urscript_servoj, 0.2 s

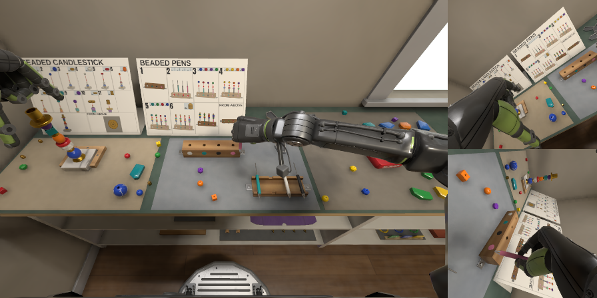R joints 79 46 -93 113 49 -32 -16, 519 -57 124, 66 4 -75, 2 100 7, 0, tips 15 38 124, 16 57 125, 7 45 63, -10 43 56, -22 42 51. L joints 15 107 24 128 103 -81 44, 340 319 367, 0 0 -100, -100 0 0, 72, tips 15 12 123, 16 -105 124, 6 -44 75, -10 -40 67, -21 -39 60. Torso joints 403. Base. Head 0 50. Camera 98 1 565, 64 0 -77, 0 -100 0
servoj([1.3808, 0.7975, -1.6222, 1.9670, 0.8541, -0.5569, -0.2718]) # right
rq_move(255) # right
set_thumb([0.015, 0.038, 0.124]) # right
set_index([0.016, 0.057, 0.125]) # right
set_middle([0.007, 0.045, 0.063]) # right
set_ring([-0.010, 0.043, 0.056]) # right
set_little([-0.022, 0.042, 0.051]) # right
servoj([0.2579, 1.8655, 0.4256, 2.2344, 1.8008, -1.4213, 0.7661]) # left
rq_move(64) # left
set_thumb([0.015, 0.012, 0.123]) # left
set_index([0.016, -0.105, 0.124]) # left
set_middle([0.006, -0.044, 0.075]) # left
set_ring([-0.010, -0.040, 0.067]) # left
set_little([-0.021, -0.039, 0.060]) # left
set_torso([0.403])
set_base([0.000, 0.000, 0.0000])
set_head([0.0014, 0.8737])

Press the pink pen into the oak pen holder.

servoj([1.2623, 0.7648, -1.5368, 1.9729, 0.5515, -0.5703, -0.1853]) # right
set_thumb([0.020, 0.070, 0.109]) # right
set_index([0.022, 0.029, 0.111]) # right
set_index([0.016, -0.106, 0.124]) # left
